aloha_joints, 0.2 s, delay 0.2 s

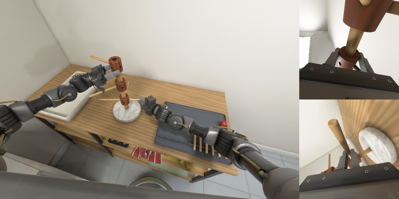R joints 41 11 -76 81 7 -22 150, 610 106 133, 66 69 -29, -38 -3 -93, 11. L joints 51 53 -69 89 14 44 -105, 607 214 374, 31 -91 28, 94 33 0, 57. Torso joints 856. Base. Camera 125 6 727, 64 6 -77, 9 -100 0
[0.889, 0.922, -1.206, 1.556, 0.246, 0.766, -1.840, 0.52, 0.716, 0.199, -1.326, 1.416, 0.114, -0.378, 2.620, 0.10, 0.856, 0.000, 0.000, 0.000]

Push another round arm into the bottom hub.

[0.889, 0.921, -1.211, 1.550, 0.240, 0.768, -1.842, 0.43, 0.717, 0.192, -1.327, 1.407, 0.111, -0.375, 2.620, 0.00, 0.855, 0.000, 0.000, 0.000]
